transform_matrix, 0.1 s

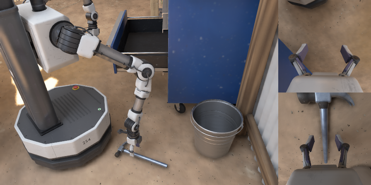R 227 -409 60, 0 1 -100, 91 41 0, 65. L 435 278 425, -19 -14 -97, -18 98 -10, 96. Camera -304 -1215 1237, 47 64 -61, 77 -64 -7
right matrix: -0.410 0.912 -0.001 0.227 0.912 0.410 0.005 -0.409 0.005 0.002 -1.000 0.060; gripper: 0.065
left matrix: -0.964 -0.182 -0.193 0.435 -0.157 0.978 -0.140 0.278 0.215 -0.105 -0.971 0.425; gripper: 0.096

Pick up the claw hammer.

right matrix: -0.410 0.912 0.004 0.226 0.912 0.410 0.004 -0.407 0.002 0.005 -1.000 0.032
left matrix: -0.964 -0.182 -0.193 0.435 -0.156 0.978 -0.140 0.278 0.215 -0.105 -0.971 0.425
